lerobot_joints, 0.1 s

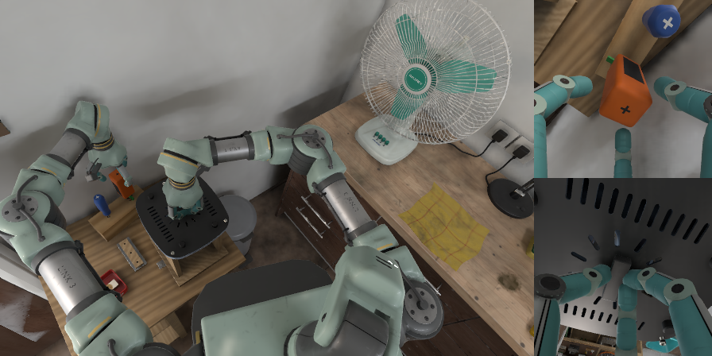R joints 94 -6 -90 85 -119 105 47, 428 145 291, -1 6 -100, -98 -20 -1, 8, tips 0 -21 147, 8 4 145, -1 6 141. L joints 88 37 -94 61 -121 103 89, 619 322 228, -1 0 -100, -12 99 0, 66, tips 0 41 147, 36 -20 147, -35 -20 147. Torso joints 378. Base. Camera 27 130 1066, 50 -25 -83, -26 -96 13
{"right_j1.pos": 94.0, "right_j2.pos": -6.0, "right_j3.pos": -89.9, "right_j4.pos": 85.2, "right_j5.pos": -119.0, "right_j6.pos": 104.7, "right_j7.pos": 46.9, "right_grip.pos": 5, "right_thumb_x.pos": 0.0, "right_thumb_y.pos": -20.7, "right_thumb_z.pos": 146.6, "right_index_x.pos": 8.0, "right_index_y.pos": 3.9, "right_index_z.pos": 145.5, "right_middle_x.pos": -0.7, "right_middle_y.pos": 5.7, "right_middle_z.pos": 140.7, "left_j1.pos": 88.2, "left_j2.pos": 36.5, "left_j3.pos": -93.6, "left_j4.pos": 61.3, "left_j5.pos": -121.0, "left_j6.pos": 103.0, "left_j7.pos": 89.3, "left_grip.pos": 46, "left_thumb_x.pos": 0.0, "left_thumb_y.pos": 41.0, "left_thumb_z.pos": 146.5, "left_index_x.pos": 35.6, "left_index_y.pos": -20.4, "left_index_z.pos": 146.9, "left_middle_x.pos": -35.4, "left_middle_y.pos": -20.3, "left_middle_z.pos": 147.2, "t1.pos": 377.7, "forward.pos": 0.0, "left.pos": 0.0, "turn_left.pos": 0.0}

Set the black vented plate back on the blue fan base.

{"right_j1.pos": 93.9, "right_j2.pos": -6.0, "right_j3.pos": -89.7, "right_j4.pos": 85.3, "right_j5.pos": -119.3, "right_j6.pos": 104.9, "right_j7.pos": 46.9, "right_grip.pos": 12, "right_thumb_x.pos": 0.0, "right_thumb_y.pos": 2.3, "right_thumb_z.pos": 134.6, "right_index_x.pos": -24.0, "right_index_y.pos": -13.1, "right_index_z.pos": 114.5, "right_middle_x.pos": 16.8, "right_middle_y.pos": -9.8, "right_middle_z.pos": 123.0, "left_j1.pos": 82.7, "left_j2.pos": 35.6, "left_j3.pos": -92.4, "left_j4.pos": 59.0, "left_j5.pos": -121.3, "left_j6.pos": 97.4, "left_j7.pos": 90.7, "left_grip.pos": 46, "left_thumb_x.pos": 0.0, "left_thumb_y.pos": 41.2, "left_thumb_z.pos": 146.9, "left_index_x.pos": 35.7, "left_index_y.pos": -20.3, "left_index_z.pos": 146.9, "left_middle_x.pos": -35.4, "left_middle_y.pos": -20.4, "left_middle_z.pos": 147.1, "t1.pos": 376.6, "forward.pos": 0.0, "left.pos": 0.0, "turn_left.pos": 0.0}
